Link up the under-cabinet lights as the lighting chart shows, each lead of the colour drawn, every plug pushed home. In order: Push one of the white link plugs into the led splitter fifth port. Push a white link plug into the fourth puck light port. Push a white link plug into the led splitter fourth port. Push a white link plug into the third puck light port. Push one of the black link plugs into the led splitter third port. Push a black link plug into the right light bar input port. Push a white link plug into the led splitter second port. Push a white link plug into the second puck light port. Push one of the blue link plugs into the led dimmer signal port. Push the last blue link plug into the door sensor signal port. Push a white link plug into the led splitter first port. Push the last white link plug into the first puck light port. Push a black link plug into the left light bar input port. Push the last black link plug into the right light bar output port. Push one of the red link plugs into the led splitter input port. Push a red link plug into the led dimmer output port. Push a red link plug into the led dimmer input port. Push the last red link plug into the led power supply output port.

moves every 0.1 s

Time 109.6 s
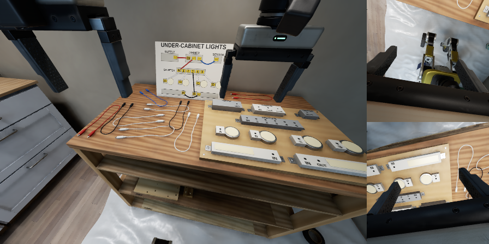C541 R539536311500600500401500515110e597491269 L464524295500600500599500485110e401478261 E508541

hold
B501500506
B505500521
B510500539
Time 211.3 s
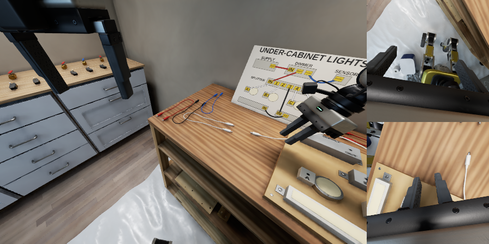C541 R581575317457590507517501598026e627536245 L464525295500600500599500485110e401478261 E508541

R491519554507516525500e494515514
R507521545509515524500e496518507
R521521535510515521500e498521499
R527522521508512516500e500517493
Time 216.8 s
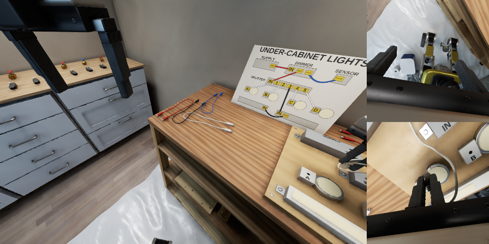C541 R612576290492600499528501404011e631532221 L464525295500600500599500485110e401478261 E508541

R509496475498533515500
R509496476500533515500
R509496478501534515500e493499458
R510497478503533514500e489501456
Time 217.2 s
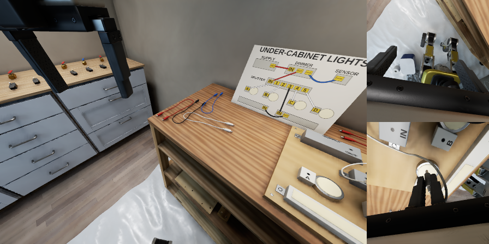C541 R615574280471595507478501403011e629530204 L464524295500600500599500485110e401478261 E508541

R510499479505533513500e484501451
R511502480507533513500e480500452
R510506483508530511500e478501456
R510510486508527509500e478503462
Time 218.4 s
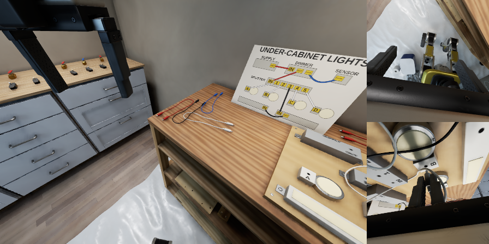C541 R622583268466582546420500440011e615531176 L464524295500600500599500485110e401478261 E508541

R501502500
R500504499
R500505499
R500506500
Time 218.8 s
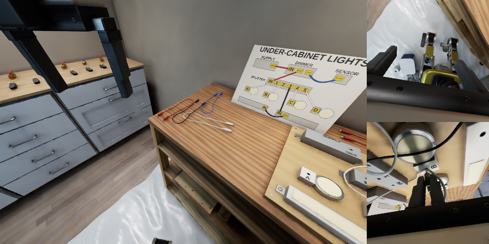C541 R622585268466582546420500440011e615531176 L464524295500600500599500485110e401478261 E508541

R501507500
R500509499
R500510499499500499500
R500511498
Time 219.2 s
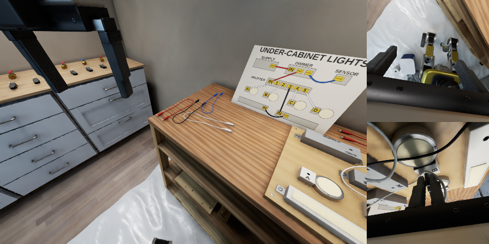C541 R623587268466582547420501440011e616531176 L464524295500600500599500485110e401478261 E508541

R500512498
hold
hold
hold
R500504499e501503501
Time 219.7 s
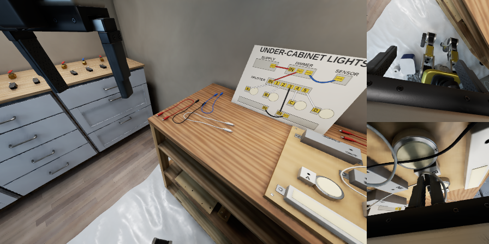C541 R623588268466582547420501440011e616531176 L464525295500600500599500485110e401478261 E508541

R500501499498500500515
R500500499
R500499500
hold
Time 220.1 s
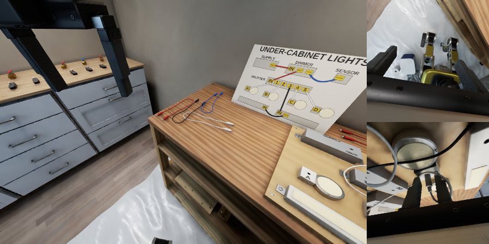C541 R622588268466582546420500440026e615532176 L464524295500600500599500485110e401478261 E508541

hold
hold
R501496498
R503491496
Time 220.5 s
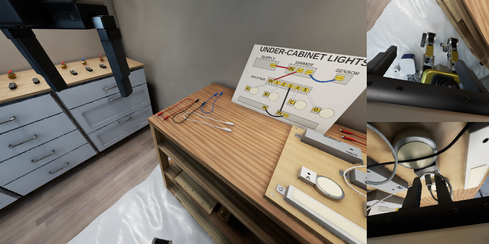C541 R623586267466582545420500440026e615532176 L464524295500600500599500485110e401478261 E508541

R506483492
R508476489
R508471489500499500500
R506471491499497499500e499501499
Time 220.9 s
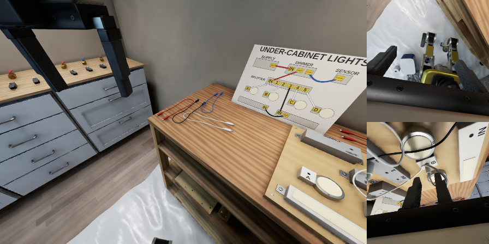C541 R626576263466583545420500440026e613530174 L464524295500600500599500485110e401478261 E508541

R498474499497491498500
R489479510495484496500
R478487522493476493500
R470493532492470490500
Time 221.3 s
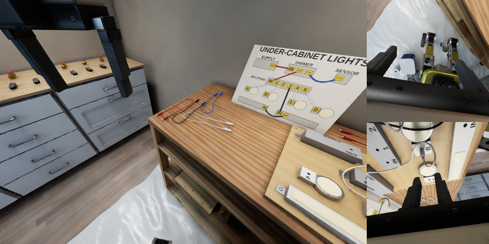C541 R620568269463589528440500420026e619529182 L464524295500600500599500485110e401478261 E508541

R466498538492467488500
R465502541494466487500
R465504543496466486500
R465504543498466486500
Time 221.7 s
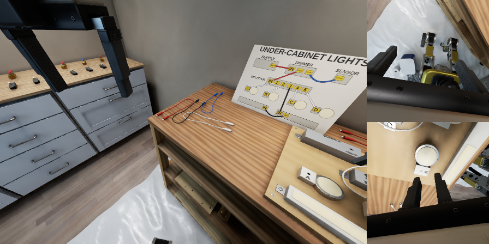C541 R605569287474597504486500401026e630530211 L464524295500600500599500485110e401478261 E508541

R466504544499466486500
R466505545501466486500e494504574
R466505546504466486500e487500568
R466505547506466486500e482499562
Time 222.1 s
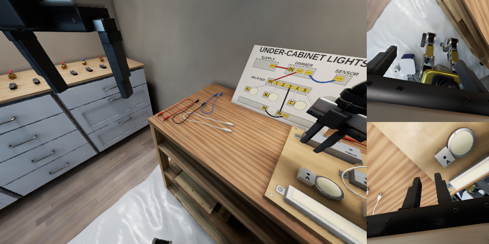C541 R590571306495600498537500407026e628533242 L464524295500600500599500485110e401478261 E508541

R466506547507466487500
R466506548508466488500
R465506549510466489500
R464507550512466490500
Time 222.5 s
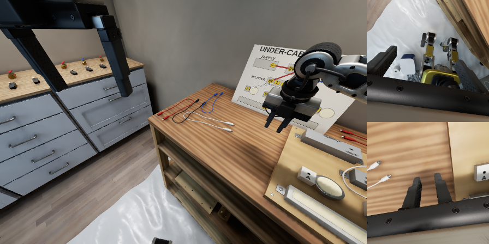C541 R575573327511599512577499437026e617533264 L464524295500600500599500485110e401478261 E508541

R463507551513465492500
R463507550514465494500
R462508550515466496500
R461508550515466498500
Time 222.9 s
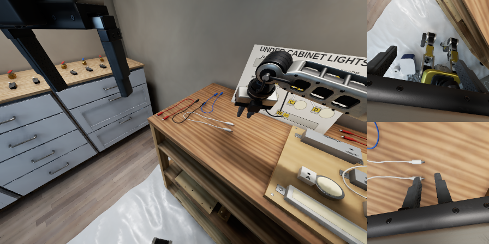C541 R559576348507593536598499482026e607534276 L464524295500600500599500485110e401478261 E508541

R461509550515465500500
R460510549516465501500
R460511548516465503500e482512512
R460513546515466505500
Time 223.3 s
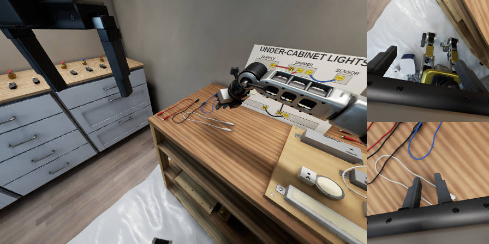C541 R541581369482583553594499533026e598539283 L464524295500600500599500485110e401478261 E508541

R463516542514468507500
R467520536512471508500
R476522527509477507500
R485522518506485505500
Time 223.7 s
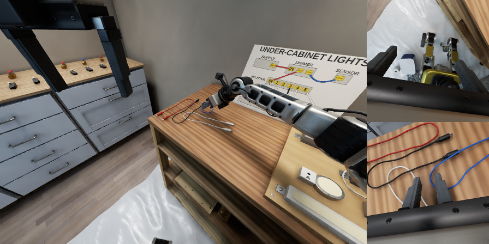C541 R528589382454573551574500567026e586548288 L464524295500600500599500485110e401478261 E508541

R494518510504493503500
R499513504
R501506501
R501502500500500500500
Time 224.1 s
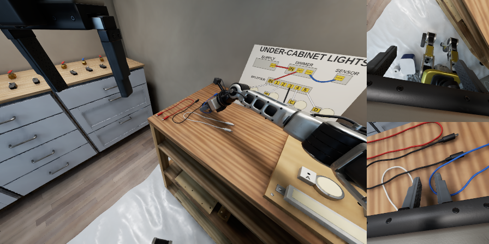C541 R527594384451571551572500570026e582552289 L464524295500600500599500485110e401478261 E508541

hold
hold
hold
R500504500
R500507500
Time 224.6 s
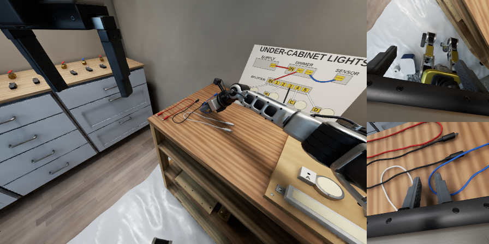C541 R527595384451571551572500570026e582552289 L464524295500600500599500485110e401478261 E508541

R500509500
R500508500
R500505500
R500502500
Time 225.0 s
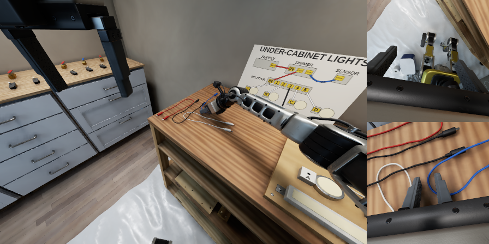C541 R527597384451571551572500570026e581553289 L464524295500600500599500485110e401478261 E508541

hold
R500500500500500500474
hold
hold
hold
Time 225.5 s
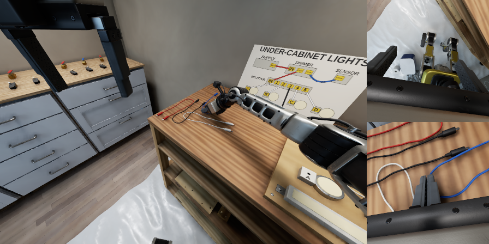C541 R527597384451571551572500570002e581553289 L464524295500600500599500485110e401478261 E508541

hold
hold
R502496499
R506492497
